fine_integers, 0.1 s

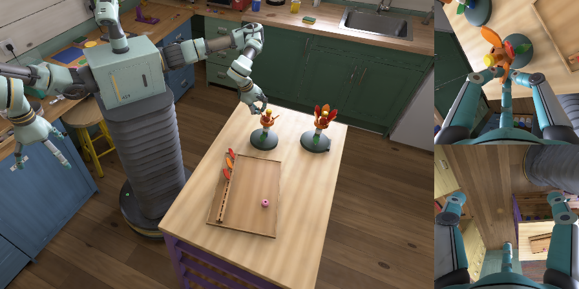R 377 -352 347, 0 0 -100, 0 100 0, 142, tips 0 -82 147, 71 41 147, -71 41 147. L 390 459 207, 13 42 -90, 65 -72 -24, 1, tips 0 7 145, 10 -6 146, -6 -3 146. Base. Camera 1126 -170 991, -60 34 -73, 49 87 0
37712,-35182,34663,-26,-31413,-17,14210,0,-8182,14668,7071,4081,14674,-7070,4080,14674,39028,45859,20673,-25905,-9253,-3867,91,0,698,14503,1000,-600,14636,-596,-311,14551,0,0,0

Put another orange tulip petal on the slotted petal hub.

37737,-35184,34652,-27,-31410,-40,14210,0,-8180,14669,7068,4079,14675,-7068,4079,14675,39017,45842,20335,-25906,-9256,-3868,577,-100,-592,13716,-1204,803,13035,1204,16,13535,-12,12,2
